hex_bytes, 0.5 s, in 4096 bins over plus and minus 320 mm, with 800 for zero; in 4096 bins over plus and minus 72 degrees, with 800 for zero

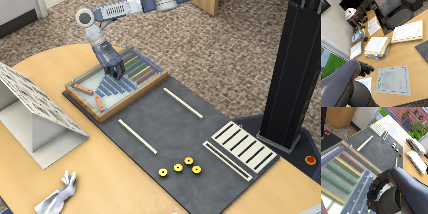R -213 1116 1132, 0 100 -2, 69 -1 -72, 15, tips 15 31 124, 23 62 125, 6 61 125, -10 43 56, -22 42 50. L 495 776 639, 0 100 0, 58 0 82, 96, tips 15 12 123, 21 -106 124, 4 -106 125, -13 -107 122, -28 -104 102. Base. Camera 1189, -3 76 65, 100 4 0

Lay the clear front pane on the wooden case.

7FF7FE7F9800800800C257ED73F84180C87082080586E828800800800800800800800800800800800800000800800800800800800800800800800800800800800800800800800
